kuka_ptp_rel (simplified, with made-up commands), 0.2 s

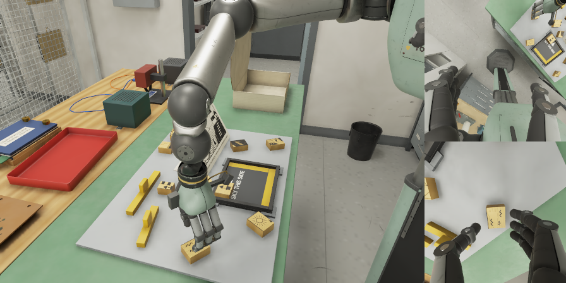R joints 84 21 -109 75 -68 0 42, 580 -134 79, 0 0 -100, -22 97 0, 53, tips 0 -36 145, 23 34 146, 0 34 146, -23 35 147. L joints 155 36 -100 131 -75 58 -82, 312 128 522, 0 0 -100, 0 -100 0, 126, tips 0 76 145, 23 -74 147, 0 -74 147, -23 -74 147. Torso joints 906. Base. Camera 728 335 611, -32 -79 -52, -92 38 -1

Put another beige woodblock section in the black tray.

R: PTP_REL {A1 -0.31, A2 -0.76, A3 0.08, A4 -1.18, A5 0.09, A6 0.06, A7 0.43}
R: GRIP(53.7)
L: PTP_REL {A1 0.02, A2 0.07, A3 0.00, A4 0.04, A5 -0.02, A6 0.01, A7 -0.02}
